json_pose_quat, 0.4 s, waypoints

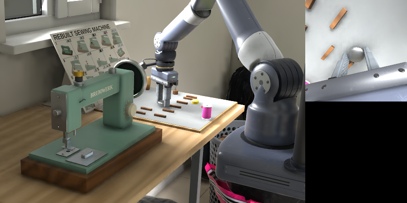R 516 -248 27, 0 0 -100, 86 -50 0, 37. Base. Camera -222 1313 558, 43 -85 -29, -89 -46 4
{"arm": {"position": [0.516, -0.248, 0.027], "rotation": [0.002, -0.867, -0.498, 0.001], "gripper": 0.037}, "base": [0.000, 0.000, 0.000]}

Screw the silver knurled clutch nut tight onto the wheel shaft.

{"arm": {"position": [0.505, -0.185, 0.104], "rotation": [0.139, -0.800, -0.556, -0.176], "gripper": 0.000}}
